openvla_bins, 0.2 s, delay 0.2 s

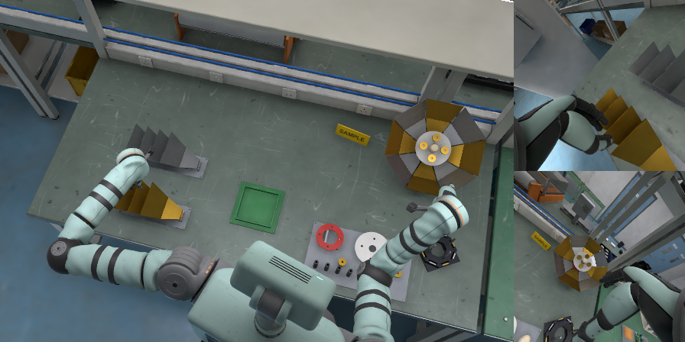R 479 91 1445, 2 41 91, 50 -79 35, 81, tips 13 -10 103, 18 89 104, 3 90 105. L -368 45 1645, 29 47 84, 92 10 -37, 15, tips 13 -25 104, 20 -53 105, 5 -53 105. Base. Camera 1718, -1 -41 -91

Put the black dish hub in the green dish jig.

128 128 128 128 128 128 255 128 128 128 128 128 128 128 128 128 128 128 129 128 128 128 49 128 128 128 128 128 128 128 128 128 128 128 128
